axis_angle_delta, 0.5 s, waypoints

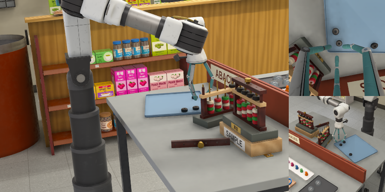R 485 15 917, 0 -1 -100, 67 74 -1, 43, tips 0 -28 199, 24 14 200, -24 14 199. Base. Camera -75 -1769 1468, 18 95 -28, 98 -20 -8

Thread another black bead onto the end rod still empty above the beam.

position: -1.1 1.2 -3.4; rotation: 0.85 -0.51 0.07 0.2; gripper: 4.3; thumb: 0.0 0.1 0.0; index: 0.0 0.0 0.0; middle: 0.0 0.0 0.0
base: 0.0 0.0 0.0
